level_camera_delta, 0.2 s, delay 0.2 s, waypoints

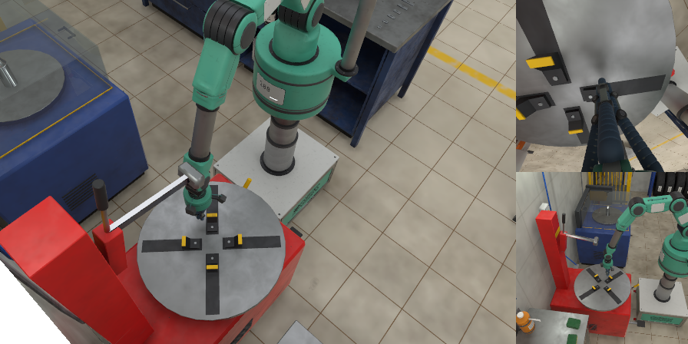R -136 1446 729, 0 100 1, -64 -1 77, 2. Camera 2170, 5 84 55, 100 -6 0

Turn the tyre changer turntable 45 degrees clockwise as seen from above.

R500517500499499501498
